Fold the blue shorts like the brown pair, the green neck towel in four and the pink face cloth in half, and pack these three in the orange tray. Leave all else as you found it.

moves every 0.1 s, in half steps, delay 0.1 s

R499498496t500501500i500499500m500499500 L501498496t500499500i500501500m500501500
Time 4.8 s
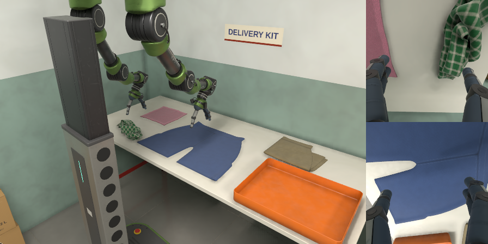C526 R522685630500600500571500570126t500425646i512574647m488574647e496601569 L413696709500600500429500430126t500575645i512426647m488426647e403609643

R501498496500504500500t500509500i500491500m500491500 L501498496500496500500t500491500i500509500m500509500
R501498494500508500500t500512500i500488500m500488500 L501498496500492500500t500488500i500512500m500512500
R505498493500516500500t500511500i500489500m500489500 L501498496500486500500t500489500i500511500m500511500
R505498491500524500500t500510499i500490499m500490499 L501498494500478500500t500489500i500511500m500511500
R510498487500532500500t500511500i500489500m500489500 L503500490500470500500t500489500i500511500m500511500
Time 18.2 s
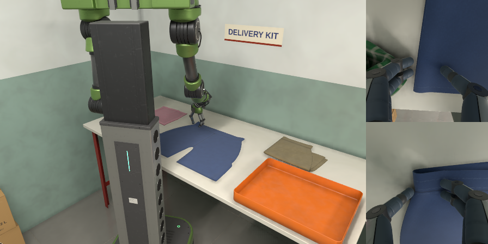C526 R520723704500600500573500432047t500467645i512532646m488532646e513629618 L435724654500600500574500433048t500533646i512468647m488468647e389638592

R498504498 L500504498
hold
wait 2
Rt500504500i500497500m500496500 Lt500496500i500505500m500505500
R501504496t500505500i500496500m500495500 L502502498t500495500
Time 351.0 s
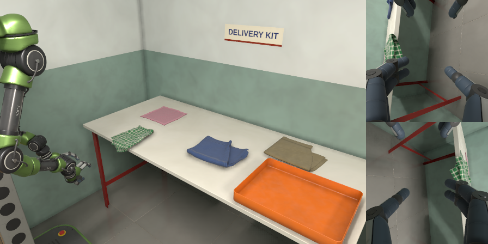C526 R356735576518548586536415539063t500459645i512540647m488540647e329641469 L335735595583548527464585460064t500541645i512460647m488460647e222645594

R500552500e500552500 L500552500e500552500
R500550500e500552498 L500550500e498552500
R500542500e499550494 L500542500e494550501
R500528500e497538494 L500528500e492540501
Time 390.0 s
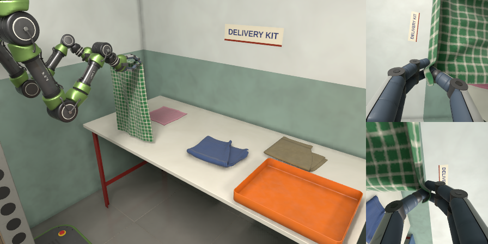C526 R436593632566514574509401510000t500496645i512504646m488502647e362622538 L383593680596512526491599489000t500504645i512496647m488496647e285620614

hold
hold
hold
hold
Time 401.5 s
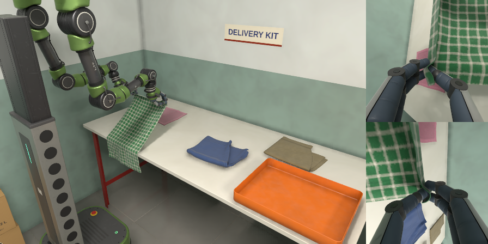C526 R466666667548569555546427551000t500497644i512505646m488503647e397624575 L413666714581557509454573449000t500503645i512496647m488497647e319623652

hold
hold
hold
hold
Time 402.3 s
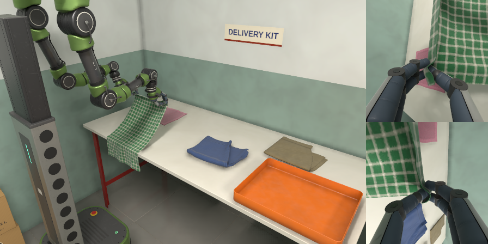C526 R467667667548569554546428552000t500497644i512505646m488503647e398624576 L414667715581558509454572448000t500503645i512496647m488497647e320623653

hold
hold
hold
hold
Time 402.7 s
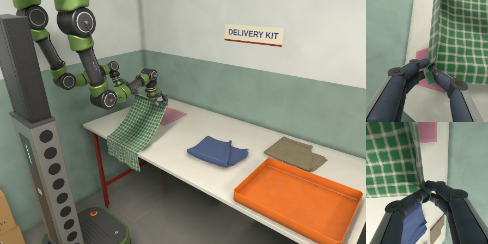C526 R467667667548569554546428552000t500497644i512505646m488503647e398624576 L414667715581558509454572448000t500503645i512496647m488497647e320623653

hold
hold
hold
hold
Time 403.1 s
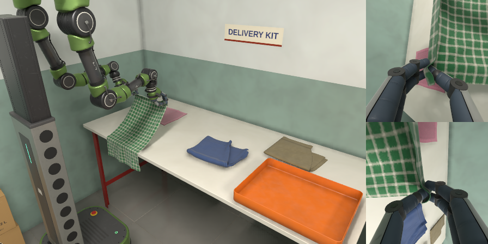C526 R467667667548569554546428552000t500497644i512505646m488503647e398624576 L414667715581558509454572448000t500503645i512496647m488497647e320623653

hold
hold
hold
hold
hold
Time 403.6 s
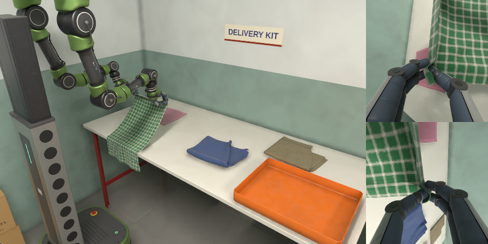C526 R467667667548569554546428552000t500497644i512505646m488503647e398624576 L414667715581558509454572448000t500503645i512496647m488497647e320623653

hold
hold
hold
hold
hold
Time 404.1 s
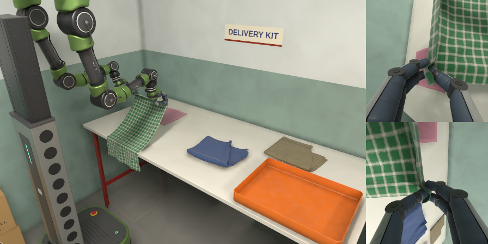C526 R467667667548569554546428552000t500497644i512505646m488503647e398624576 L414667715581558509454572448000t500503645i512496647m488497647e320623653

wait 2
R502494500 L500492502
R504488502500500498500 L501488504
R505480505502500496500 L505480507502500498500
R507474507 L507474507504500497500
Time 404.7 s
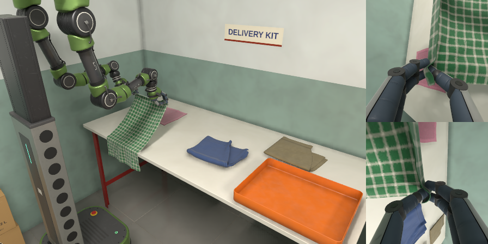C526 R467666668548569554546427552000t500497644i512505646m488503647e398624577 L414666715581558509454572448000t500503645i512496647m488497647e321623654

R509466509504500497500 L509466509505500495500
R513460512507500495500 L511460511507500495500
R512458514507500495500 L512456514507500495500
R512458514507500493500 L512456514507500495500
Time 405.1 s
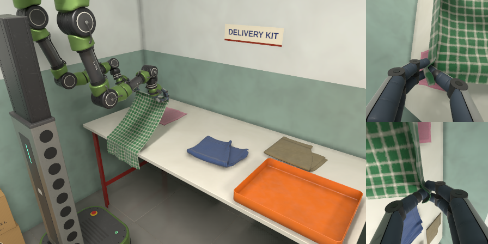C526 R469660670550566556544425549000t500497644i512505646m488503647e399624578 L416660717582556511456575451000t500503645i512496647m488497647e321622654

R513460512507500495500 L510460513505500495500
R511464509505500495500 L509464511505500495500
R507472507504500497500 L507472509
R505480505 L505478507504500497500
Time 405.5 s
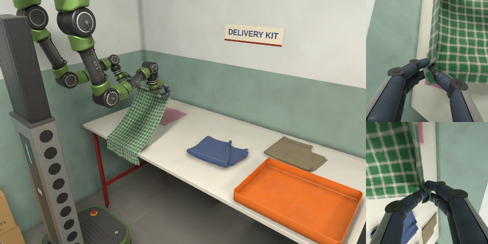C526 R471654672552563558542422547000t500496644i512505646m488503647e400623579 L418654720584553512458578453000t500503645i512496647m488496647e323622656

R502488502502500498500
L500492500
hold
hold
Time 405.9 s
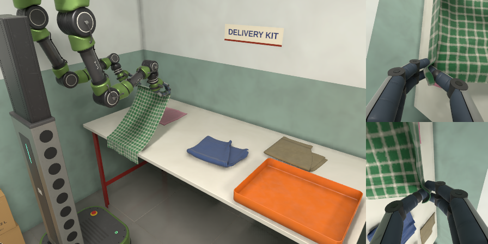C526 R472652673552562559541421546000t500496644i512505646m488503647e400623580 L419652721585552513459579454000t500503645i512496647m488496647e323622656

hold
hold
hold
hold
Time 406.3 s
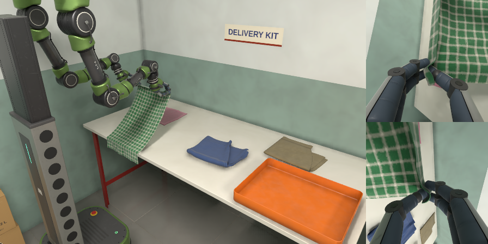C526 R472652673552561559541421546000t500496644i512505646m488503647e400623580 L419652721585552513459579454000t500503645i512496647m488496647e323622656

hold
hold
hold
hold
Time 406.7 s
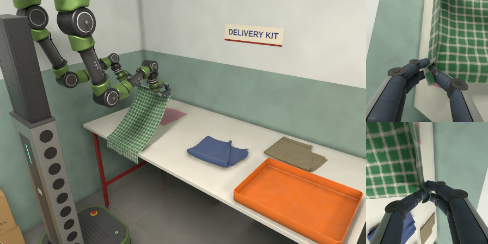C526 R472652673552562559541421546000t500496644i512505646m488503647e400623580 L419652721585552513459579454000t500503645i512496647m488496647e323622656

hold
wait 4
R502498500 L500500502
R505500505 L503500504
R509502509 L507502509498498500500
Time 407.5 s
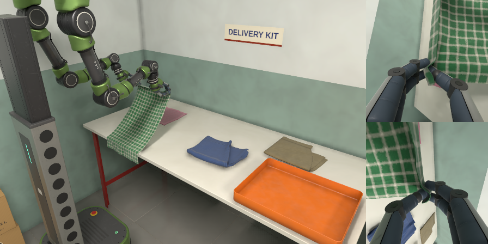C526 R472652673552561559541421546000t500496644i512505646m488503647e400623580 L419652721585552513459579454000t500503645i512496647m488496647e323622656

R513504512498500502500 L510502513
R516504516 L514504518498500502500
R518502520498500502500 L518504520498500502500
R520504521498500502500 L519504523
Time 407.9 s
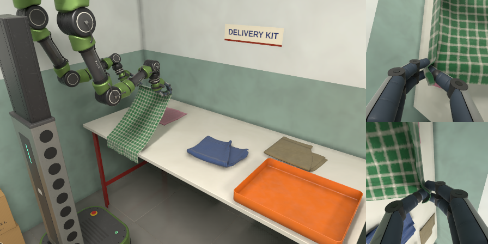C526 R474653676552562559541422547000t500496644i512505646m488503647e402622582 L421653723584552513459578453000t500503645i512496647m488496647e325621658

R520504521 L520504521498500502500
R518504518498500502500 L518504520
R516504516 L514504516498500502500
R513502512 L510502513
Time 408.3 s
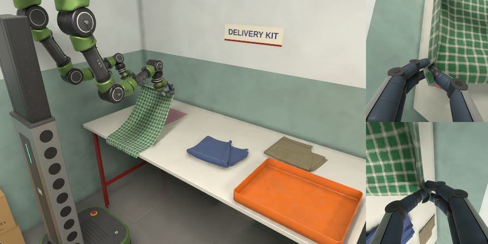C526 R478654680551564558542423548000t500497644i512505646m488503647e405620587 L425654727584553512458577452000t500503645i512496647m488497647e329618663

R509502509 L507500509
hold
hold
hold
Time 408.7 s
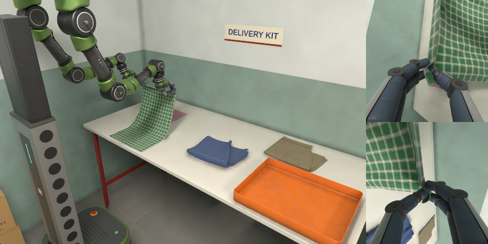C526 R479654681551564558542423548000t500497644i512505646m488503647e407619589 L426654729584553512458577452000t500503645i512496647m488497647e331617665

L498498498
hold
hold
hold
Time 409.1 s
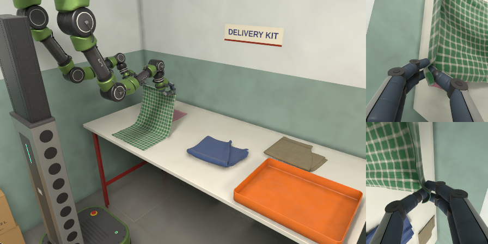C526 R479654681551564558542423548000t500497644i512505646m488503647e407619589 L426654729584553512458577452000t500503645i512496647m488497647e331617665

hold
hold
hold
hold
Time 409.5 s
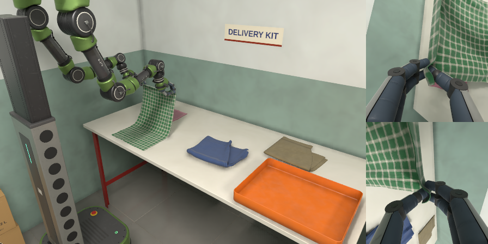C526 R479654681551564558542423548000t500497644i512505646m488503647e407619589 L426654729584553512458577452000t500503645i512496647m488497647e331617665

hold
hold
R498506498498500502500 L498508498500500502500
R498514498 L496516498498500504500
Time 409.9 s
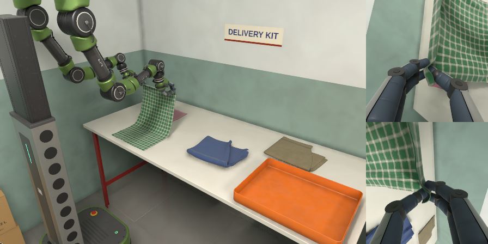C526 R479654681551564558542423548000t500497644i512505646m488503647e407619589 L426654729584553512458577452000t500503645i512496647m488497647e331617665

R497528496496500503500 L493528493
R495538493495500505500 L489536491496500503500
R489546489493500507500 L484548484493500505500
R484552482493500507500 L480554479491500507500
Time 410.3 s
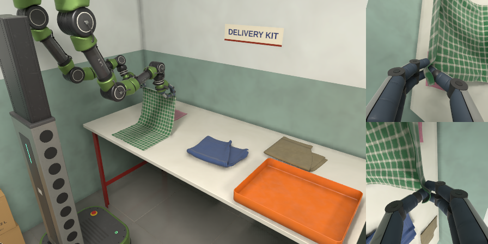C526 R479659681549567556544425550000t500497644i512505646m488503647e408619589 L426659728583555511456575450000t500503645i512496647m488497647e331617665

R475552473493500505500 L473552472493500507500
R470550466496500503500 L470548468
R465544459 L465542461498500504500
R463538457498500502500 L461538457
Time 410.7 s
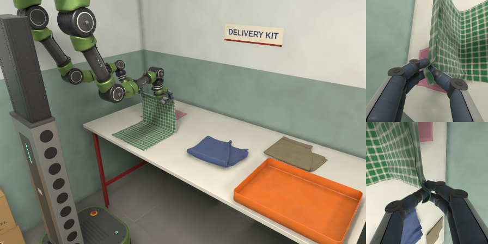C526 R475668677547570553546429553000t500497644i512505646m488503647e406620587 L421669724581559509454571448000t500503645i512496647m488497647e329618663

R460534452 L458534452498500502500
R458530450498500502500 L458530452
R458528450 L458528452
R458528450500500502500 L458528452
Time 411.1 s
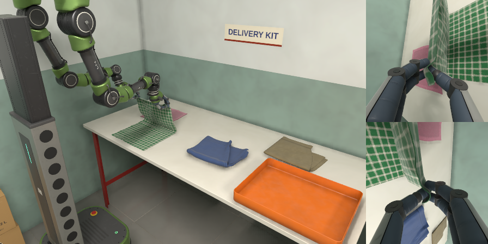C526 R468674669547571553547430553000t500497644i512505646m488503647e400623580 L415675716580560508453570447000t500503645i512496647m488497647e323622656

R460530452 L456530450498500502500
R460530452498500502500 L458532452
R460534452 L459534454
R461538455 L461538457
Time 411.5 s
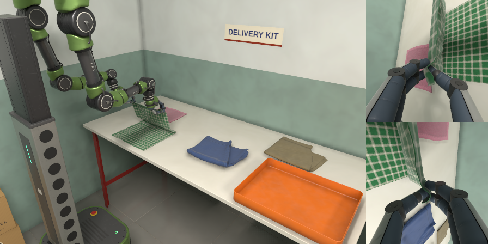C526 R462680661546572552548430554000t500497644i512505646m488503647e394625572 L408680708579560508452570446000t500503645i512496647m488497647e316624649

R463544457500500500500 L463542457
R465546459 L463544459
R467546461 L465546459
R467548461 L465548461
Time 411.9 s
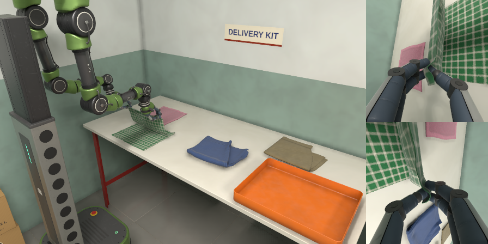C526 R455687654546572552548431554000t500497644i512505646m488503647e389626565 L402687701579560507452569446000t500503645i512496647m488497647e311626642

R467548461 L465550461
R467550461 L466548463
R465548459 L466548463
R467546459 L465546461
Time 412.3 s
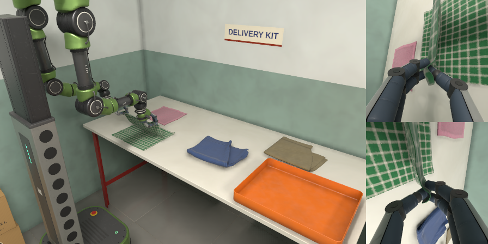C526 R450696648546572552548431554000t500497644i512505646m488503647e385626559 L396696695580560507452570446000t500503645i512496647m488497647e307626637

R465546459 L465546459
R465546459 L465544459
R465546459 L465546459
R465546459 L463546459
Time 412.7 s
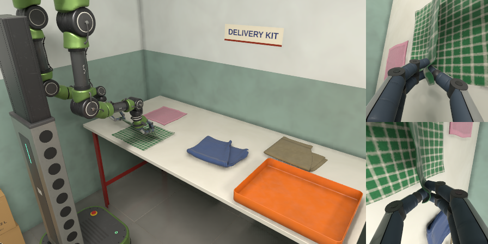C526 R444704641546572552548430554000t500497644i512505646m488503647e382626554 L391704688580560507452570446000t500503645i512496647m488497647e303626633

R465544459 L463544459
R465544459 L465542461
R469540462500500502500 L466540463498500502500
R472534466498500502500 L472534468
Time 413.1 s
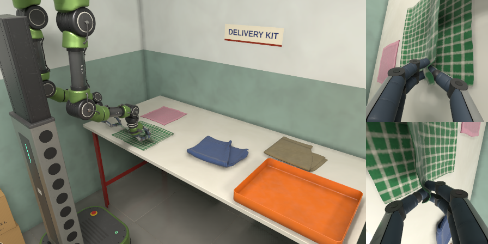C526 R439711635546572552548430554000t500497644i512505646m488503647e379625549 L385712681580560507452569446000t500503645i512496647m488497647e299626629

R477528473 L477528475
R484520482 L482520482500500502500
R491512489 L489512489
hold
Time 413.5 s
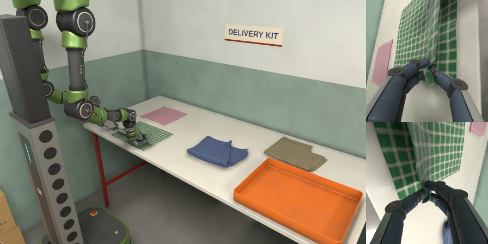C526 R435716630546573551548431554000t500497644i512505646m488503647e377625546 L381716677579561507452569445000t500503645i512496647m488497647e298626627

hold
hold
R499502496500500502500 L498502498498500500500
R497506496498500502500 L496506498498500502500
R495510495 L495510495
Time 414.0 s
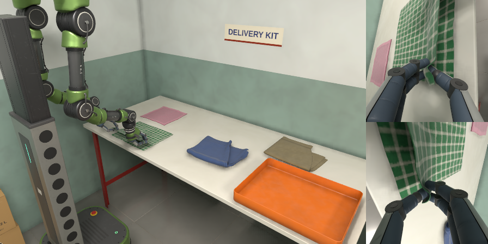C526 R435717630545573551548432555000t500497644i512505646m488503647e377625546 L381717677579561507452568445000t500503645i512496647m488497647e298626627

R495512495498500502500 L495510495498500502500
L496508498
hold
hold
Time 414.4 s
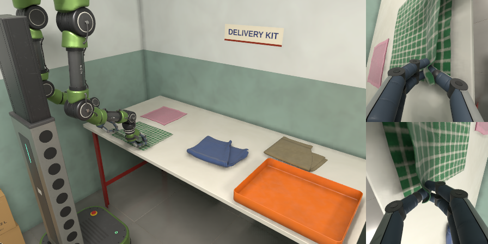C526 R434719629545574550549433555000t500497644i512505646m488503647e377625546 L380719676578562506451567444000t500503645i512496647m488497647e298626627

hold
Rt500525485i500480489m500478488 L498498498t500474483i500522487m500522487
Rt500515491i500488493m500487492 Lt500484490i500513492m500513492
Rt500497498i500504498m500505498 Lt500503497i500496497m500496497
Rt500483501i500515500m500513499 Lt500517500i500487499m500487499
Rt500480502i500517501m500516500 Lt500520501i500483500m500483500
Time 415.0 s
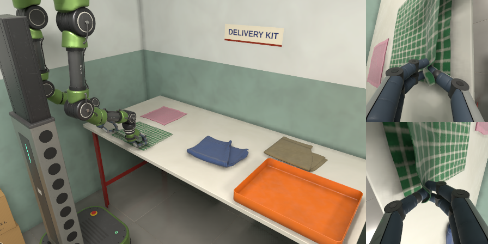C526 R434719629545574550549433555000t500496643i512507645m488505646e377625547 L380719676578562506451567444000t500504643i512494646m488495645e298626627

Rt500480502i500516501m500518501 Lt500519502i500484501m500483501
Rt500492501i500511501m500515501 Lt500508501i500492501m500491501
Rt500499500i500507500m500511500 Lt500501501m500497501
Li500501500
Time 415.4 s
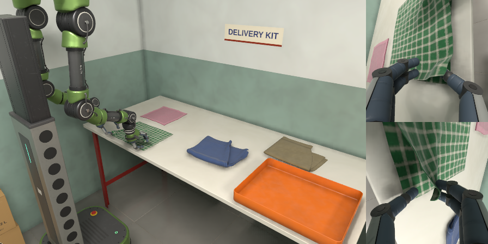C526 R434719629545574550549433555032t500476645i512524647m488524647e377625547 L380719676578562506451567444029t500524645i512478647m488478646e298626627

Rt500502500i500499500m500499500 Li500501500
Ri500495500m500495500
Rm500494500
Ri500496500
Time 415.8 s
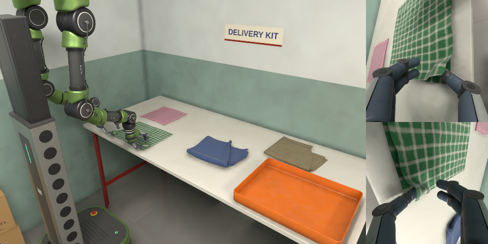C526 R434719629545574550549433555029t500478645i512524647m488524646e377625547 L380719676578562506451567444026t500522646i512479647m488479647e298626627

hold
hold
R497500496 L497500496
R493500491 L493500491
R488500486 L488498486
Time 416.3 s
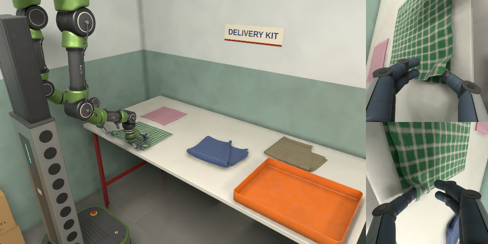C526 R434719629545574550549433555026t500478645i512521647m488522646e377625547 L380719676578562506451567444026t500522646i512479647m488479647e298626627

R484498480 L482498482
R479498475 L479498477
R475498473 L475498473
R474498470 L476498471
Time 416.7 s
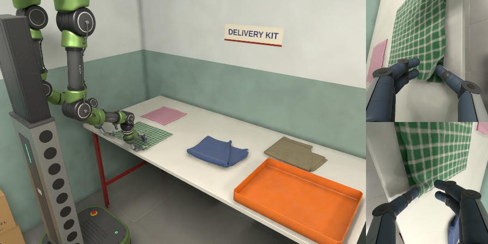C526 R431719626544574550549433555026t500478645i512521647m488521646e376624544 L377719673578562506451567444026t500522646i512479647m488479647e296625625

R474496470 L474498468
R476492471 L474492470
R477488473 L475488473
R479484477 L479484477
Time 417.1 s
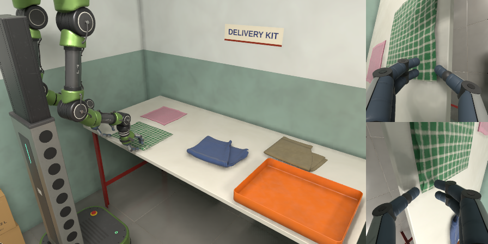C526 R427718621545574550549433555026t500478645i512521647m488521646e373623539 L373718668578562506451567444026t500522646i512479647m488479647e292624620

R482482482 L482484480
R488484486 L488484486
R491488489 L491488489
L495492495
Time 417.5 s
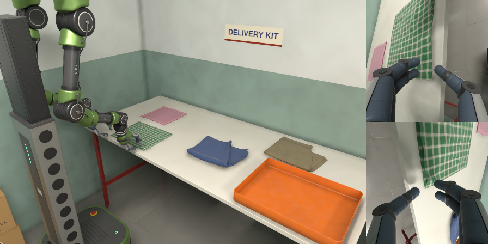C526 R424715618545574550549433555026t500478645i512521647m488521646e371621534 L370716665578562506451567444026t500522646i512479647m488479647e289623616

L498496498
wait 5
R500500500
hold
hold
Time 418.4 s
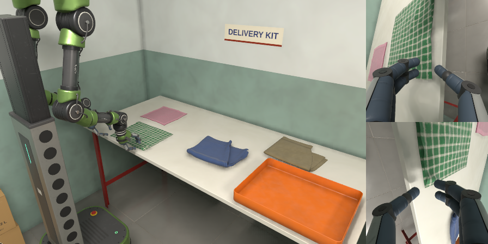C526 R424715617545574550549433555026t500478645i512521647m488521646e371621533 L370715664578562506451567444026t500522646i512479647m488479647e288623615

R501496504498496502500t500491500i500509500m500508500 L496494498499496504500t500508500i500492500m500493500
R503490508496492503500t500483500i500517500m500517500 L495490493497490506500t500516500i500484500m500484500
R506480515491486505500t500483500i500518500m500517500 L491484489497482510500t500518500i500482500m500482500
R510474519489482505500m500512500 L490478487494474513500
R513468526485476506500 L488472482494468517500
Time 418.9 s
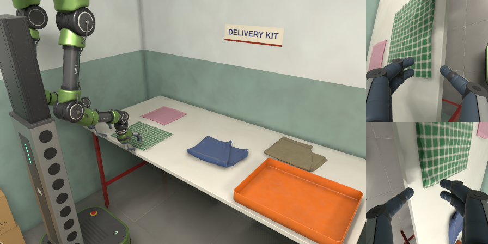C526 R424714619541576550548435559053t500464646i512534647m488534646e371621534 L369714664576564509452565441052t500535646i512466647m488466647e286622614

R512466530483472508500t500498500i500502500 L486470480492462519500
R512466534481468510500 L487470478491460521500m500499500
R512468536481468510500 L487470478491458521500
R512472536481468510500 L489472478491458521500
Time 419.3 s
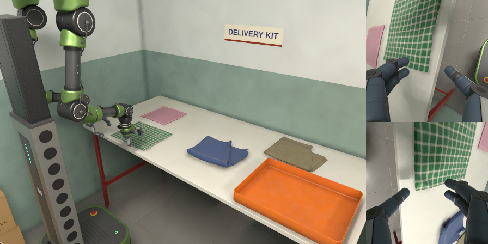C526 R426708623530582548540443571063t500459646i512540647m488540646e373623540 L367709661565573520458557429064t500541646i512460647m488460647e278620613

R510476536481468510500 L491476479491458521500
R510480536481468510500 L492482481491458521500
R507484537481468508500 L492486481491458521500
R505488537481468508500 L494490481489458521500
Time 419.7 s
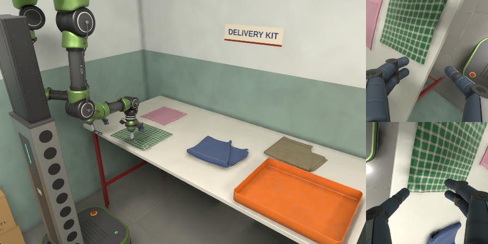C526 R428704629517589543528454584063t500459646i512540647m488540646e379625549 L365705657549582531471549418064t500541646i512460647m488460647e272619617

R505492537481468506500 L496492481487458521500
R503496537483466504500 L501496478484458516500
R503498537484464500500 L505498474480458514500
R499500538484462498500 L510500469478458511500
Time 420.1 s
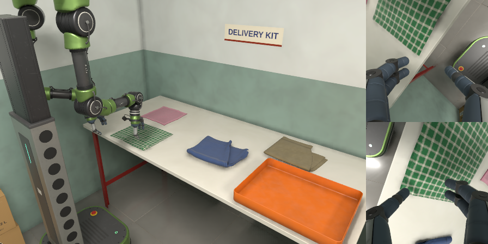C526 R428703636506593535513464592063t500459646i512540647m488540646e385626559 L364704654531589535487540409064t500541646i512460647m488460647e272620623

R499500538482460496500 L519500464477458509500
R497502540482460496500 L526502457477458509500
R497504540482460496500 L530502451477458509500
R495506540484462498500 L535504448479458509500
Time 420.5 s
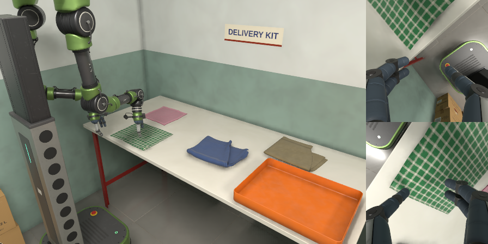C526 R428703642500596527490474596063t500459646i512540647m488540646e390626568 L366704649517594529508528404064t500541646i512460647m488460647e276622626

R493508539484462498500 L539506445479458509500
R491510539484462496500 L544508441479458509500
R491514539484462496500 L546510439477458509500
R491514537486466496500 L544510443479462509500
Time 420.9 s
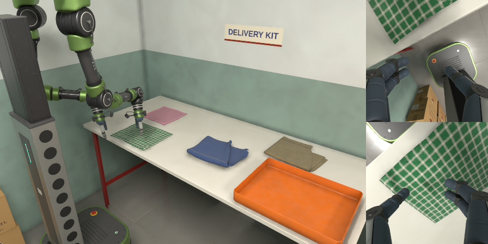C526 R427705649497599517468483593063t500459646i512540647m488540646e393624578 L373705640505598520531517406064t500541646i512460647m488460647e283624630

R492514533488470498500 L539510451481468508500
R493512525490476499500 L533510460485474506500
R494510517492482499500 L524508469490482503500
R495506509 L515504480494488501500
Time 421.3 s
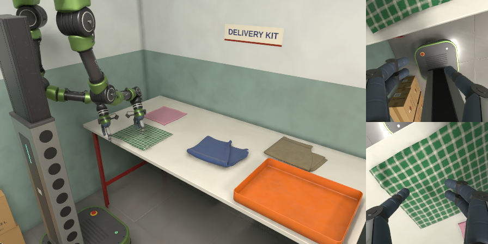C526 R426708655496600508451491587063t500459646i512540647m488540646e395622588 L380707631497600509549509413064t500541646i512460647m488460647e290625633

R496502503
R498498500500498498500
hold
L498500500
